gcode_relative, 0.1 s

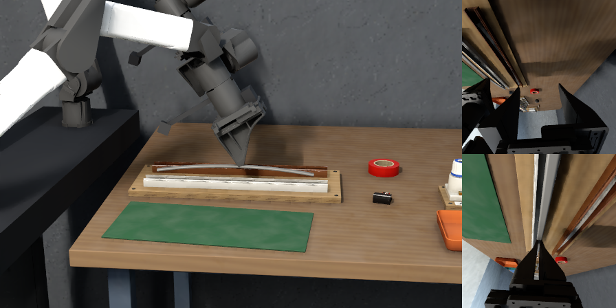R 465 82 865, 51 3 -86, -7 100 -1, 4. L 355 265 961, 56 5 -83, -7 100 1, 75. Camera 699 -1273 1334, -17 93 -31, 98 18 -1

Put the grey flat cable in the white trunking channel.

T1 G91 G1 X0.4 Y-0.2 Z-5.2 A0.0 B0.0 C0.0 S0.0
